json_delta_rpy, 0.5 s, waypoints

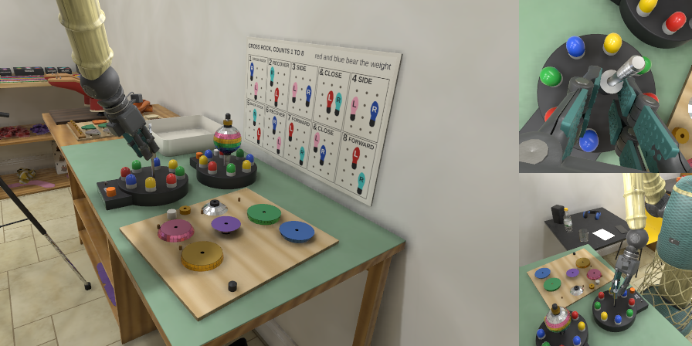R 659 18 958, 49 9 -87, 17 -99 0, 20. Camera 214 -872 1305, 66 64 -39, 71 -70 5

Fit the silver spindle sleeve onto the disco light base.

{"arm": {"position": {"x": -0.7, "y": -1.9, "z": -68.0}, "rotation": {"roll": 0.2, "pitch": 0.1, "yaw": 0.0}, "grip": 0.00}}
